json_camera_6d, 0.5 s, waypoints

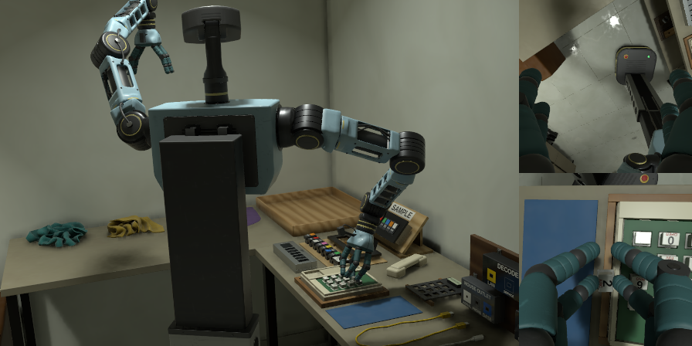R 276 305 1944, -33 94 -8, -37 -5 93, 9, tips 19 -12 131, 19 13 131, -19 14 131, -19 -14 131. L -362 -341 2132, 6 97 22, 97 -1 -22, 112, tips 19 66 131, 19 -66 131, -19 -66 131, -19 66 131. Base. Camera 836, -6 -97 -22
{"right": {"position": [0.276, 0.305, 1.944], "rotation": [-0.869, -0.337, -0.362, -0.367, -0.051, 0.929], "gripper": 0.009, "thumb": [0.019, -0.012, 0.131], "index": [0.019, 0.013, 0.131], "middle": [-0.019, 0.014, 0.131], "ring": [-0.019, -0.014, 0.131]}, "left": {"position": [-0.362, -0.341, 2.132], "rotation": [0.217, -0.229, 0.949, 0.975, -0.005, -0.224], "gripper": 0.112, "thumb": [0.019, 0.066, 0.131], "index": [0.019, -0.066, 0.131], "middle": [-0.019, -0.066, 0.131], "ring": [-0.019, 0.066, 0.131]}, "base": [0.000, 0.000, 0.000]}

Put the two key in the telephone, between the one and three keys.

{"right": {"position": [0.287, 0.292, 2.005], "rotation": [-0.647, -0.594, 0.479, 0.597, -0.003, 0.802], "gripper": 0.009, "thumb": [0.019, -0.012, 0.131], "index": [0.019, 0.012, 0.131], "middle": [-0.019, 0.007, 0.129], "ring": [-0.019, -0.007, 0.129]}, "left": {"position": [-0.362, -0.341, 2.132], "rotation": [0.216, -0.230, 0.949, 0.975, -0.005, -0.224], "gripper": 0.112, "thumb": [0.019, 0.066, 0.131], "index": [0.019, -0.066, 0.131], "middle": [-0.019, -0.066, 0.131], "ring": [-0.019, 0.066, 0.131]}, "base": [0.000, 0.000, 0.000]}
